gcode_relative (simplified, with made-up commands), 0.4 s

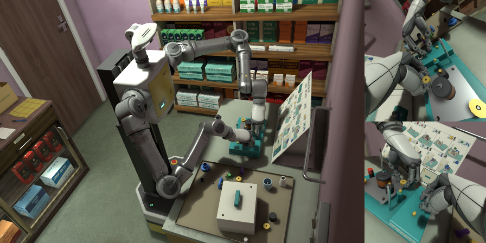R 545 -36 62, 4 29 -96, 97 23 11, 5, tips 17 40 134, 26 61 136, 7 61 135, -11 43 71. L 573 75 50, 0 0 -100, -17 99 0, 18, tips 16 -35 133, 25 -68 135, 7 -69 135, -10 -44 68. Base. Camera 832 -1061 1168, -39 65 -65, 91 37 -18

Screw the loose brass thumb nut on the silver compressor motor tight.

T1 G91 G1 X0.0 Y0.0 Z0.0 A0.0 B0.0 C0.0 S13.1
T2 G91 G1 X0.7 Y-1.5 Z0.4 A0.1 B-0.2 C-39.2 S2.6
T2 M100 (thumb) -0.6 -1.2 0.3
T2 M100 (index) 0.3 1.0 -0.8
T2 M100 (middle) -0.8 1.6 -0.3
T2 M100 (ring) 0.0 -0.6 -4.3
